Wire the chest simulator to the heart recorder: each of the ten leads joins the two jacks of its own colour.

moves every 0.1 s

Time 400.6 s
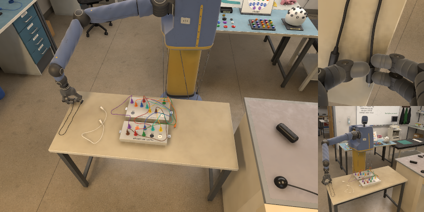C551 R334811518499599512401500489002t500486658i515509659m485512660e367683603

R501477501t500516489i500487493m500485492
R502484501t500517489
R501493501
hold
hold
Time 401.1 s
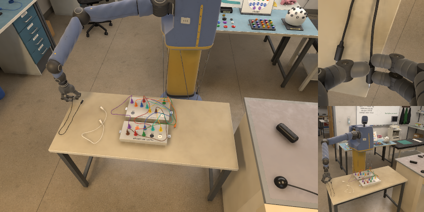C551 R334805518499599512401500489002t500486658i515509660m485512660e366681605

hold
hold
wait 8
R503482500
R505468500
R506470500t500518488i500486491m500483491
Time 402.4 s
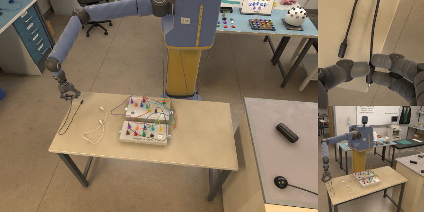C551 R334799518499599512401500489002t500487658i515509660m485512660e366680607

R506483500t500520486i500484490m500481490
R506490499t500522484i500482489m500480488
R506492499t500520487i500484491m500482490
R507491498t500517489i500486492m500484491
R507490499
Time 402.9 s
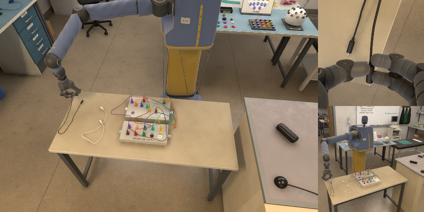C551 R337793517499599512401500489002t500487659i515509660m485512660e366678608

R507490499t500518488
R507490500e500497497
R507490499e500495495
R506490499e500495495
R506491499e500495495
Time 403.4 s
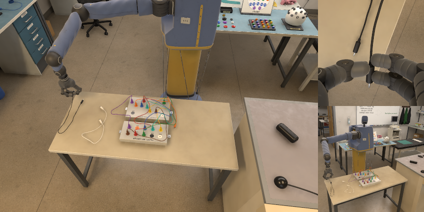C551 R340789516499599512401500489002t500487659i515509660m485512660e365676608

R507491499e500494496
R508490499500499499500e500494496
R510489499500498498500e500494496
R512488498499498497500e500494497
R514488497499497496500e500494498
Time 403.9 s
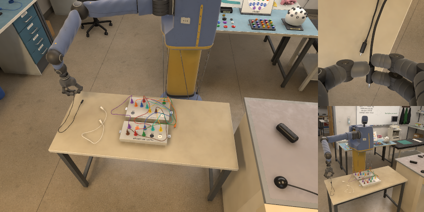C551 R344785515500599511401502488002t500487659i515509660m485512660e365672608

R515488497499497495500e500494497
R515488497499497495500
R514488497499497496500
R515488497498497496500
R528485493496492490500
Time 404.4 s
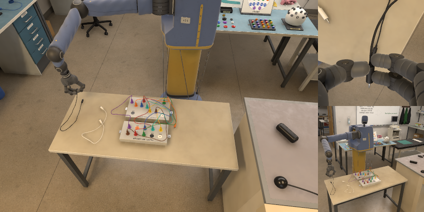C551 R351780513507599509402509482002t500487659i515509660m485512660e365671609

R545482489492486482500
R556485485489482477500t500519487i500485490m500482490
R560492484487481475500t500521485i500483489m500480489
R561498483485482475500t500524483i500481487m500478487
R561500483482483475500t500524482
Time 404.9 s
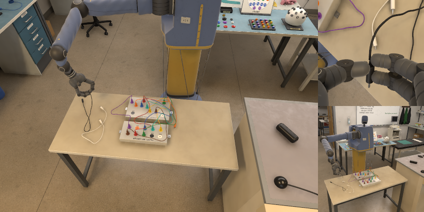C551 R380774505543590498422536450001t500487659i515509660m485512661e365671611

R562500484480483475500i500480487e499503503
R562500485479484476500e500500500
R564500483476485476500e500501500
R565500483475487477500e499503498
R559501485477490479500
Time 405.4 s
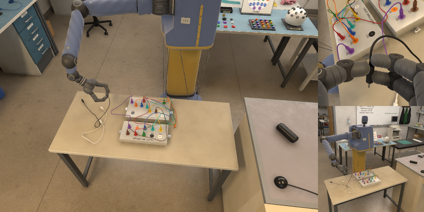C551 R414774495577562487457536418001t500487659i515509660m485512661e365672611

R552501488478492481500
R546501489479494483500
R542501490481496485500
R538501491483497487500
R536501492484498488500
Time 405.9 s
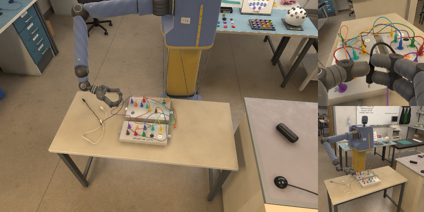C551 R438775489593533482476515404001t500487659i515509660m485512661e366676605

R534507493485499489500
R531518493488500491500e507520469
R529526494490500492500e510525463
R521530496493500494500
R510532500
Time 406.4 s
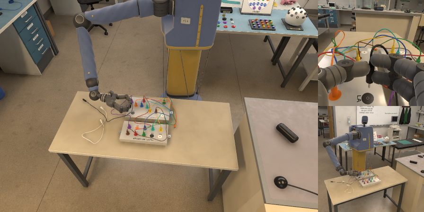C551 R452784485597515480479500402001t500487659i515509660m485512661e369685591

R503523502
R501509502t500521485i500483489m500481489
Rt500518488i500486491m500483491
hold
hold
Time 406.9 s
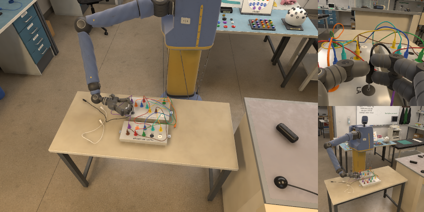C551 R453790485597514479479499402001t500487659i515509661m485512661e371689588

hold
hold
hold
hold
hold
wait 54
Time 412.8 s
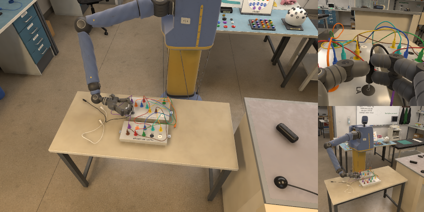C551 R453791485597514479479499402001t500487659i515509661m485512661e371689588

R503504501
R505510501e503513496
R505509500499500500500e503514497
R504505500
hold
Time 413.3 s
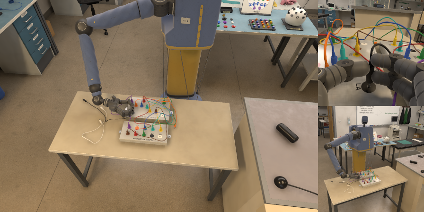C551 R454795485597513479479499402001t500487659i515509661m485512661e372692587

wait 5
R502498501
hold
hold
hold
R502499500
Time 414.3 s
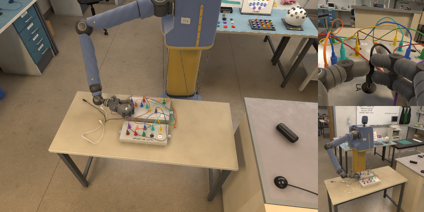C551 R455795485597513479479499402001t500487659i515509661m485512661e372693587

R503500500
R503502500
R501503501
Rt500521486i500483489m500481489
Rt500523484i500482488m500480488
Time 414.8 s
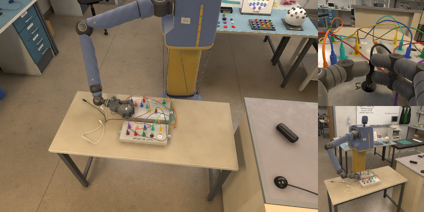C551 R455796484597514479479499402001t500487659i515509661m485512661e372693586

Rt500525481i500480486m500478486
hold
R501500501
R499501501
R497503502
R496504502
